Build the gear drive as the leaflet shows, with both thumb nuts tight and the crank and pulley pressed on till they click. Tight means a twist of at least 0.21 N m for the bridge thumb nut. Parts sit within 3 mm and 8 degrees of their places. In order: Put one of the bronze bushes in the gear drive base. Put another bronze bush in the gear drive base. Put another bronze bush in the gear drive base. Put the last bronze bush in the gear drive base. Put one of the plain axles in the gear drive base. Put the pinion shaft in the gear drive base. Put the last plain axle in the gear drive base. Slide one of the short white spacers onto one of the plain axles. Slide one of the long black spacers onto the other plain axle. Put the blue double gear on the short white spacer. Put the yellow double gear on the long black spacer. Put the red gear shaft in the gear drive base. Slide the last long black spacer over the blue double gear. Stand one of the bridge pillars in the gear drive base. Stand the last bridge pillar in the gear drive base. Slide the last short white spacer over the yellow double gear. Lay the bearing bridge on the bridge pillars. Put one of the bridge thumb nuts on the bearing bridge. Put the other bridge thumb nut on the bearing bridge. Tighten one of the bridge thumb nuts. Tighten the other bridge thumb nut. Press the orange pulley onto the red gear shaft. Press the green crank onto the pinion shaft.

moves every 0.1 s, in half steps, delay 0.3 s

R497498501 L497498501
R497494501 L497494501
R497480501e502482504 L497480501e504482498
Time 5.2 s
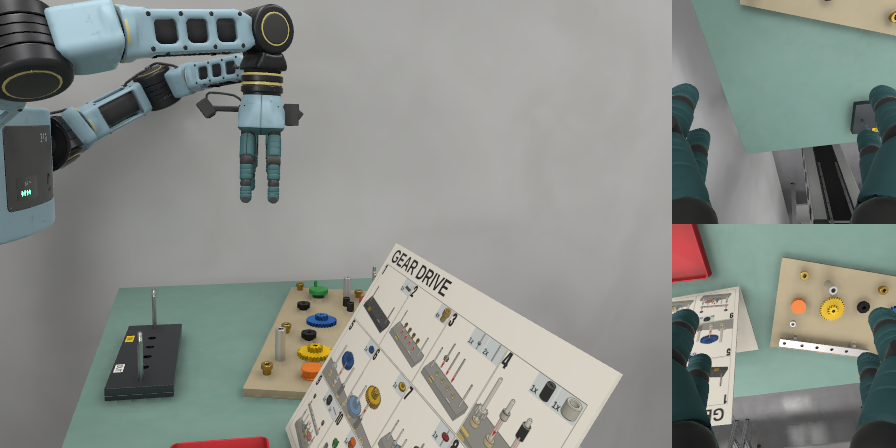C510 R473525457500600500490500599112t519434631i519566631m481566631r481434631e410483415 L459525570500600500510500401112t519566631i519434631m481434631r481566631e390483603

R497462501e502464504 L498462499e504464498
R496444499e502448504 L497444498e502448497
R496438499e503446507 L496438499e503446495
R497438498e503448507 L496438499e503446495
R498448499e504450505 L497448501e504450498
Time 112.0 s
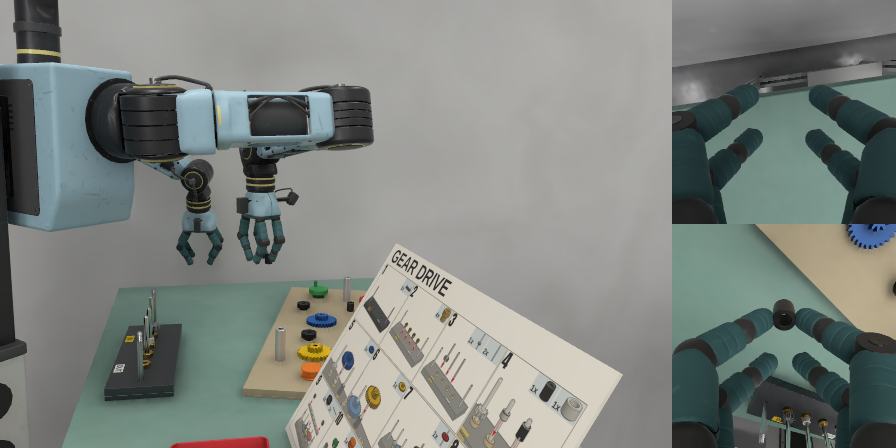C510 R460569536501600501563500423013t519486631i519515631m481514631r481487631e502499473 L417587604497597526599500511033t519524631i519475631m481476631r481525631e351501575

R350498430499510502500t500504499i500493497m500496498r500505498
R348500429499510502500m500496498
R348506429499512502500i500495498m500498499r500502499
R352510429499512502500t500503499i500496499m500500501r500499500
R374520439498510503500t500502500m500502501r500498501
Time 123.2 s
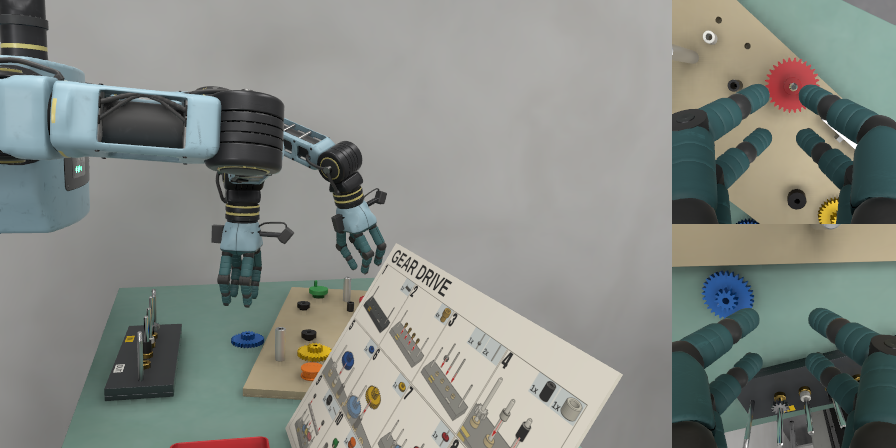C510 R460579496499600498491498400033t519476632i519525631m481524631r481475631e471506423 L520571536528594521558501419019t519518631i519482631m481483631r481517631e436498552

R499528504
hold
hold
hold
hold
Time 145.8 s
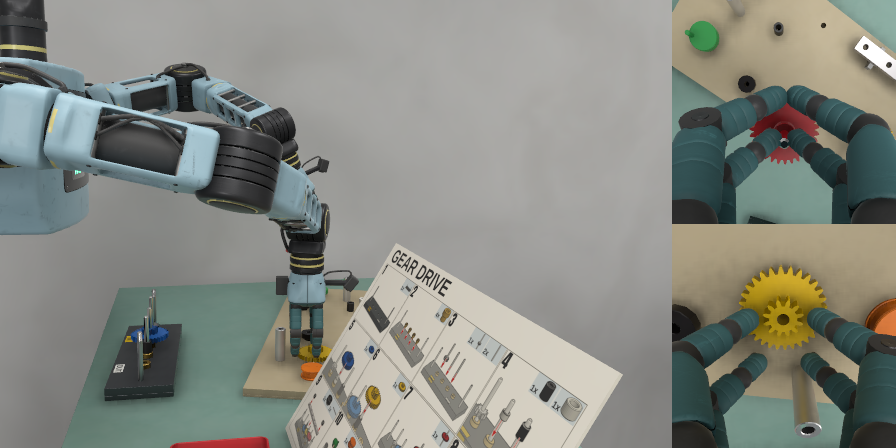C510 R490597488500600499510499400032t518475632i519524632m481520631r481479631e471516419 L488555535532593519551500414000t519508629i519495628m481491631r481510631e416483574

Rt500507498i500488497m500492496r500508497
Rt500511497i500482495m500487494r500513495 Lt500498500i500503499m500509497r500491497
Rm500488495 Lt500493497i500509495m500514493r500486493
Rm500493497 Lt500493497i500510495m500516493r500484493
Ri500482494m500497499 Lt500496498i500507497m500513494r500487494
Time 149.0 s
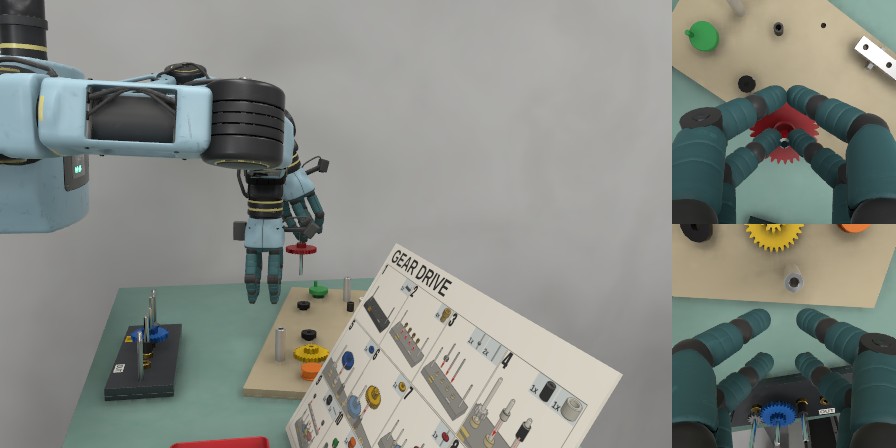C510 R472574485500600500501500400017t518483631i519516631m481516631r481484631e473502411 L488555535532593519551500414000t519509630i519494629m481490631r481511631e416483574

R579540493500520500500
R571558495501518498500 Lt500501501i500499501m500505498r500495499
R549574495501512498500 Lt500503501i500496501m500504498r500497499
R529578496501508498500 Li500497501
R511570498 Lt500499500i500501499m500507497r500493497
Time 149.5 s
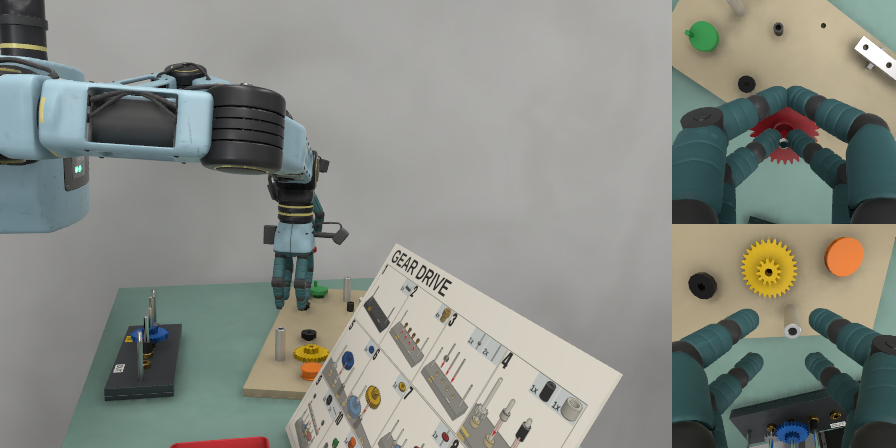C510 R486576485499600500488500401033t518475631i519525631m481524631r481476631e473504411 L488555535532593519551500414000t519508629i519496628m481491631r481510630e416483574

R501552498 Lt500494498i500508496m500513494r500487494
R498530499 Lt500492497i500511495m500516493r500484493
hold
R497504498 Lt500501500i500499501m500505498r500495498
Lt500503501i500497502m500503499r500497499
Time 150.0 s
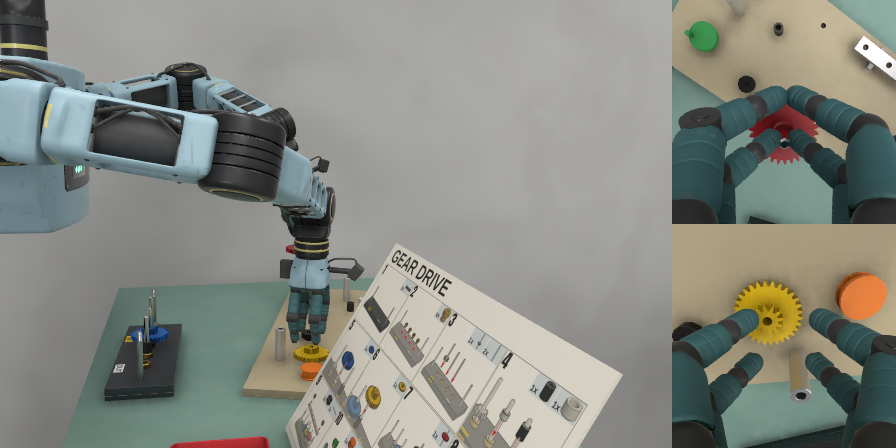C510 R491591484499600500484500401033t518475631i519525631m481524631r481476631e472511414 L488555535532593519551500414000t519508629i519495628m481491630r481510631e416483574

Li500497501
R498494499500498500500 Lt500499500i500501499m500507497r500493497
R497476501500490500500 Lt500494498i500508496m500513494r500487494
R493456503500478500500 Lt500492496i500511494m500516492r500484492
R487446505500454500500 Li500510496r500485493
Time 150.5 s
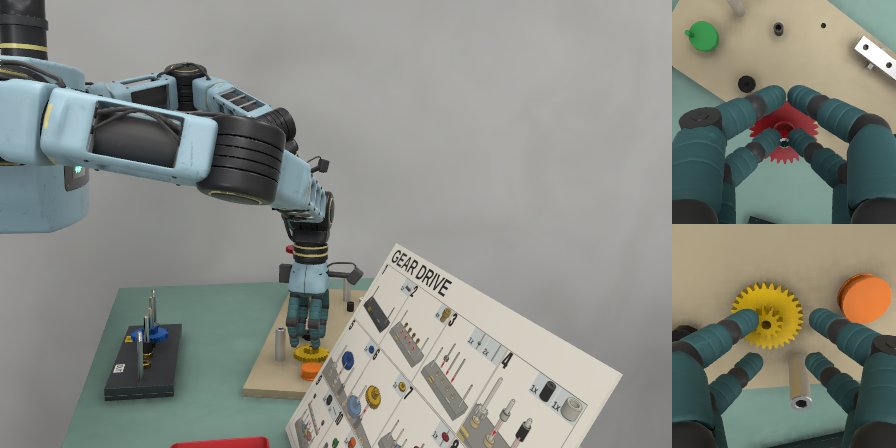C510 R491592484500600500484500401033t518475631i519525631m481524631r481476631e472512414 L488555535532593519551500414001t519510630i519493629m481490631r481511631e416483574

R482452509500436500500 Lt500501500i500499500m500505498r500495498
R482486509498438499500 Lt500503501i500497501m500504499r500497499
R486522507500454500500 Li500497501r500496499
R492548502500476500500 Lt500499500i500501500m500507497r500493497
R496550499 Lt500494498i500508497m500513494r500487494
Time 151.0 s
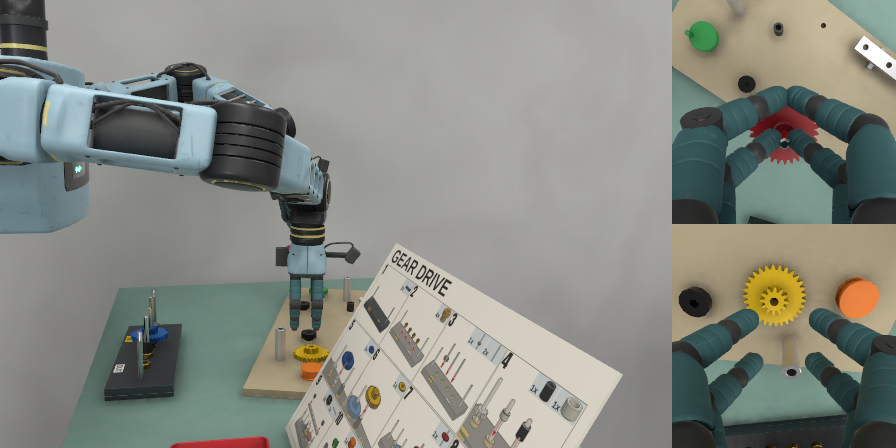C510 R489583486500600500512500401033t518475631i519525631m481524631r481476631e473508413 L488555535532593519551500414000t519509629i519495628m481490631r481510631e416483574

R497534498 Lt500493497i500511495m500516492r500484492
hold
R498504499 Lt500501500i500499500m500505498r500495498
Lt500503501i500497501m500503499r500496499
Li500497501r500496499
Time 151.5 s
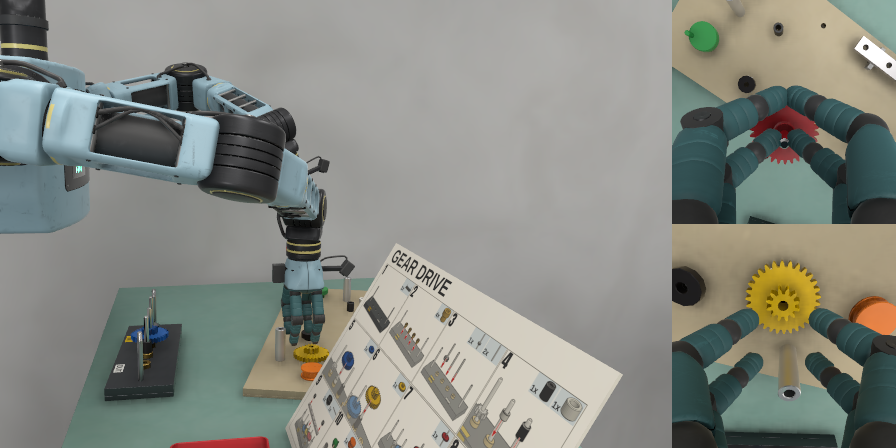C510 R488591487500600500527500404033t518475631i519525631m481524631r481476631e472512415 L488555535532593519551500414000t519508629i519496628m481491631r481510630e416483574

R499500497 Lt500499500i500501499m500507497r500493497
R499506497 Lt500494498i500508496m500513494r500487494
R499514497 Lt500493497i500510495m500516493r500484493
R498524499 Lt500493497i500510496m500515493
R498526499 Lt500501500i500499501m500505498r500495498
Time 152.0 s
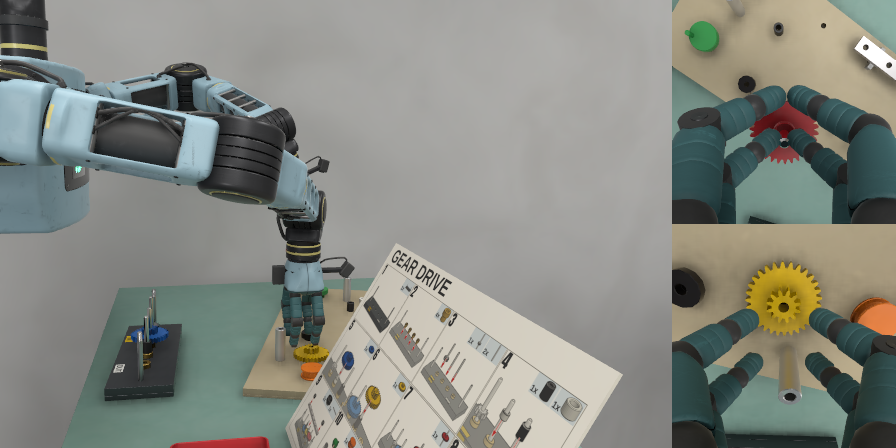C510 R488592487500600500527500404033t518475631i519525631m481524631r481476631e472512416 L488555535532593519551500414000t519509630i519494629m481490631r481510631e416483574

R497522498 Lt500503501i500497502m500504499r500497499
R497514498 Li500497501
R498510499 Lt500499500i500501499m500507497r500493497
R498508499 Lt500494498i500508496m500513494r500487494
Lt500492497i500510495m500516492r500484493
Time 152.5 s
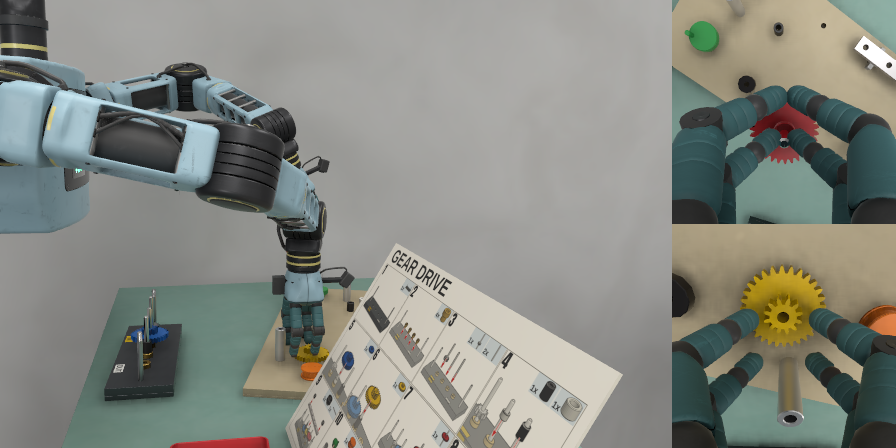C510 R488597487500600500527500404033t518475631i519525631m481524631r481476631e471515416 L488555535532593519551500414000t519510630i519494629m481490631r481511631e416483574

Li500509496
Lt500501501i500499501m500505498r500495498
Lt500503501i500497502m500504499r500497499
Li500497501
Lt500501500i500499500m500505498r500495498
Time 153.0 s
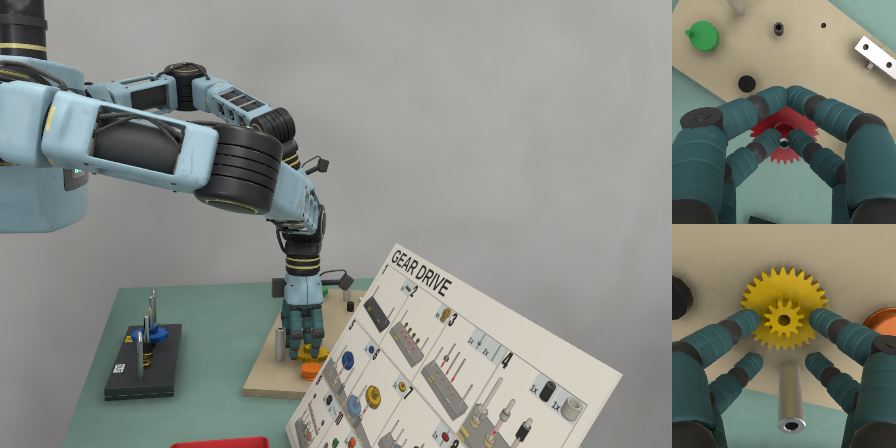C510 R488598487500600500527500404033t518476631i519525631m481524631r481476631e471515417 L488555535532593519551500414000t519507629i519495628m481491631r481510631e416483574

Rt500505500i500493500m500495500r500506500 Lt500496498i500506497m500511495r500489495
Ri500490500 Lt500492496i500511494m500516492r500484492
R499502497i500501500m500495500 Li500511495
Rt501500500i500502500m500495500r500505500 Lt500498499i500504498m500510495r500490495
Rt500502499i500497499m500498499r500502499 Lt500503501i500497501m500504498r500497499
Rt500505498i500489497m500493497r500508497
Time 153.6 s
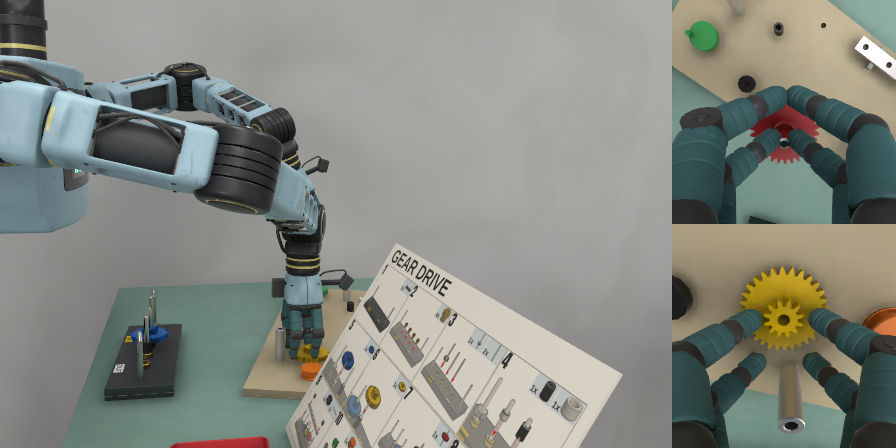C510 R488598487500600500527500404028t518479631i519523631m481521631r481479631e471515417 L488555535532593519551500414000t519508629i519495628m481491631r481510630e416483574

Li500497501r500496499
Rt500505499i500490498m500494498r500506498 Lt500496499i500504498m500510496r500490496
R497500498t500506499i500491498m500495499r500505499 Lt500492497i500511495m500516493r500484493
Ri500490498m500495499r500504499
Rt500508498i500488497m500495499r500505498 Lt500498499i500504498m500510495r500489495
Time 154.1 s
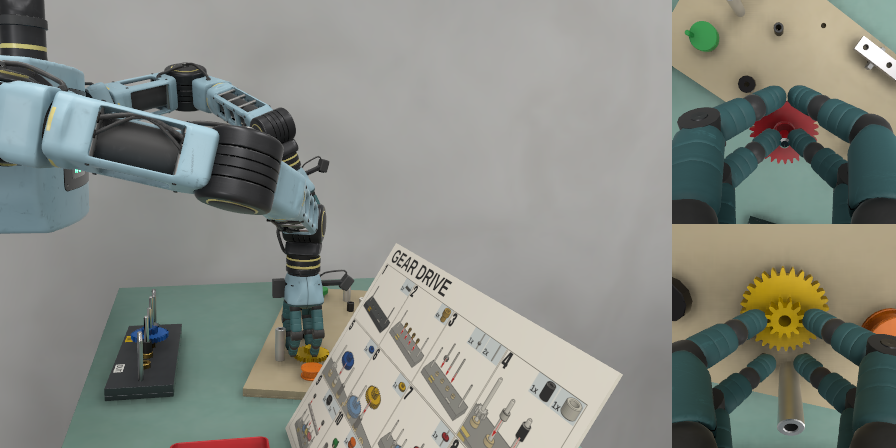C510 R488598487500600500527500404023t519481630i519520630m481515630r481486630e471515417 L488555535532593519551500414000t519510629i519494629m481490631r481511631e416483574

Rt500509497i500486496m500495498r500506498 Lt500503501i500497501m500503498r500496498
Rt500510497i500484495m500494498r500506498
R498498499t500511496i500483494m500494497r500506497
R498496499 Lt500496499i500505498m500511496r500490496
R498492499 Lt500492497i500510495m500516493r500484493
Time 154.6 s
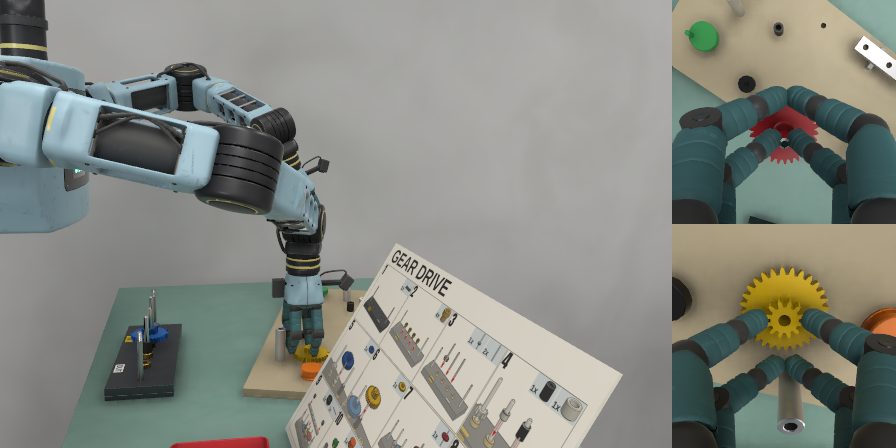C510 R488598487500600500527500404021t519482630i519519631m481507628r481493627e471515417 L488555535532593519551500414000t519509629i519495628m481490631r481510631e416483574

R498484499 Li500510496
R498468496 Lt500498499i500504499m500510496r500490496
R498450496 Lt500503501i500497502m500504499r500497499
R497426498 Li500497501
R491410499
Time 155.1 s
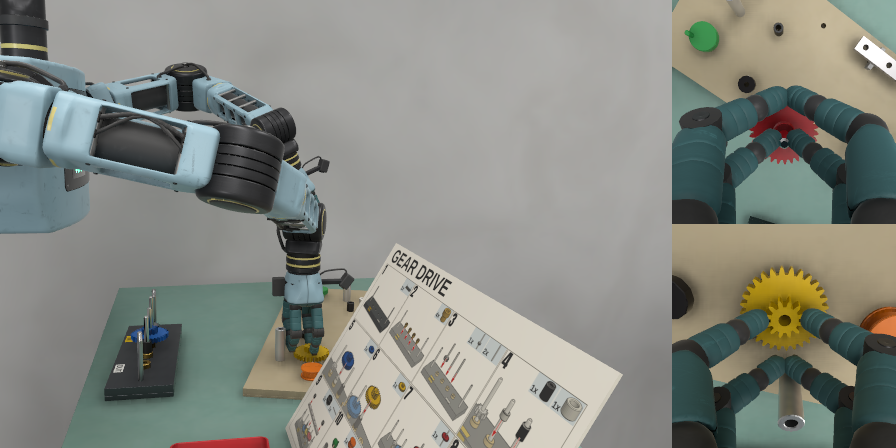C510 R488597487500600500527500404021t519482630i519519631m481507627r481494627e471515417 L488555535532593519551500414000t519508629i519496628m481491630r481510630e416483574

R467400495500506500500 Lt500496498i500505497m500511495r500490495
R436400491500512500500e506446477 Lt500492496i500511494m500516492r500484492
R394418486500522500500e504452476 Li500511495
R360442483499530502500e501460481 Lt500498500i500504499m500510496r500490496
R338464480499536502500e499476497 Lt500503502i500496502m500504499r500497499
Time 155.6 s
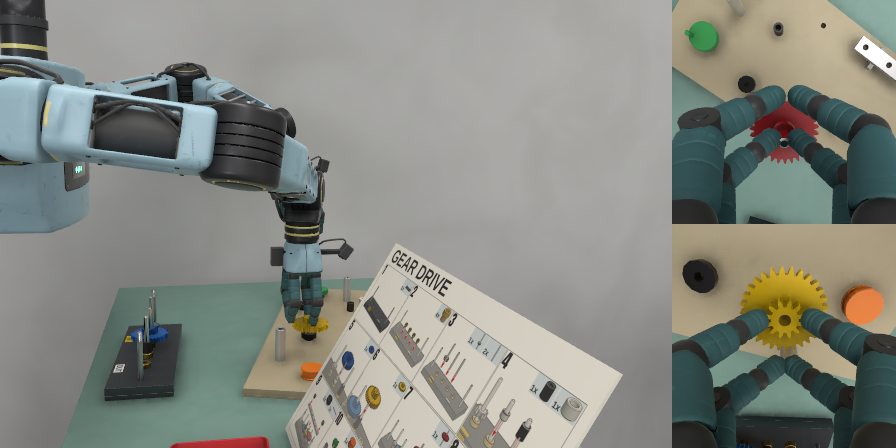C510 R487581486501600500526500403021t519482630i519519631m481507627r481494627e473507413 L488555535532593519551500414000t519509630i519494629m481490631r481510631e416483574

R331478478498538503500
R330488477498538503500 Lt500501500m500504498
R328498476498536503500 Lt500496498i500505498m500510495r500490496
R328508476499536502500 Lt500492496i500511494m500516492r500484492
R336518479501536503500 Li500511495r500484493
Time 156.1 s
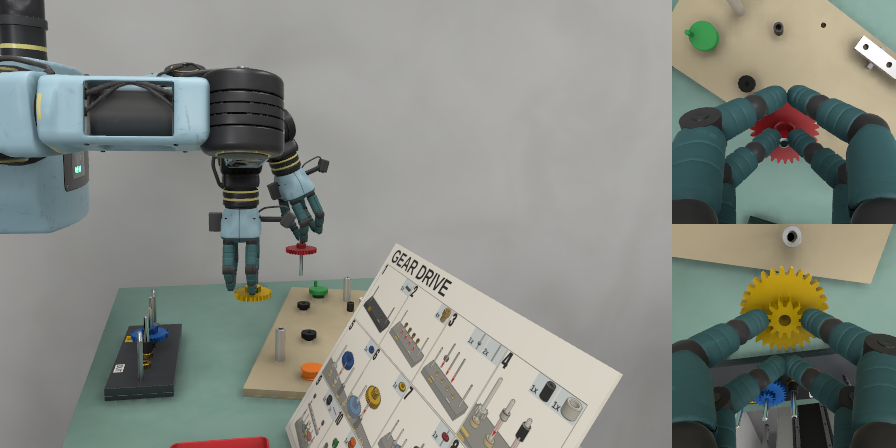C510 R459569483502600501505501400021t519482630i519519631m481507627r481494627e473499410 L488555535532593519551500414000t519510630i519493629m481490631r481511631e416483574

R370532482501528503500 Lt500498499i500504498m500510495r500489495
R410540487501520503500 Lt500503501i500497501m500503499r500496499
R450532493
hold
R492506497 Lt500497499i500505498m500511496r500490496
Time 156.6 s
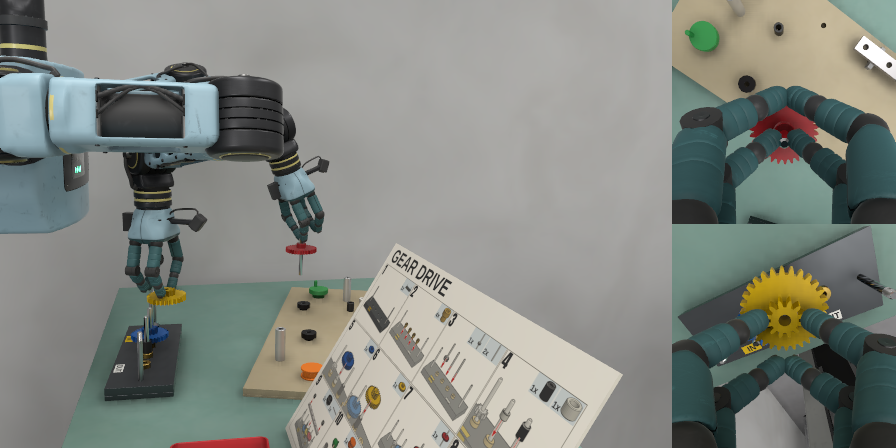C510 R424571479501600500479501402021t519482630i519519631m481507627r481494627e472501422 L488555535532593519551500414000t519507629i519495628m481491630r481510630e416483574

Lt500492497i500511495m500516492r500484492
hold
Lt500498499i500504498m500510495r500490495
R499498497 Lt500503501i500497501m500503498r500496498
R500502500499502502500
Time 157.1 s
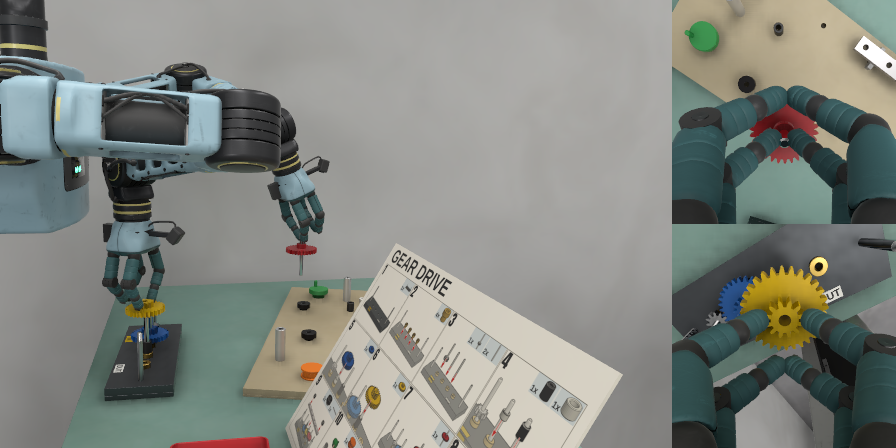C510 R418575478501600500474500403021t519482630i519519631m481507627r481494627e471504426 L488555535532593519551500414000t519509629i519495628m481491631r481510631e416483574

R500508500496504502500 Lm500504499r500496499
R499512502495504504500 Lt500496499i500504498m500511496r500490496
R500512500 Lt500492497i500510495m500516493r500484493
R500512500
R498512499 Lt500498499i500504499m500510496r500490496
R497510498 Lt500503501i500497502m500504499r500497499
